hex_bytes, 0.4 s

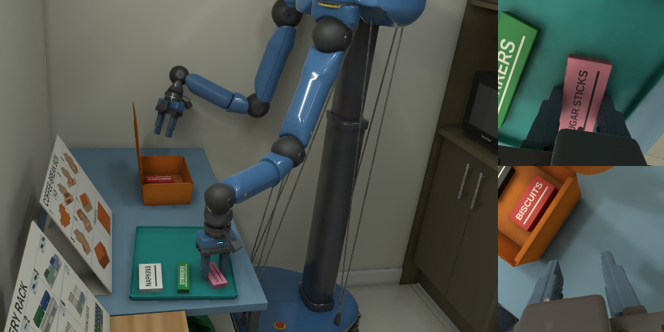R -259 712 1890, -19 90 -40, -86 5 51, 44. L -18 830 1186, 0 100 0, 92 0 40, 39. Base. Camera 1648, 4 40 92, 100 -9 0

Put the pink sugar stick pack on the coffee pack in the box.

80080080080080080087195B7EA55F81E82B6EBA82800800800
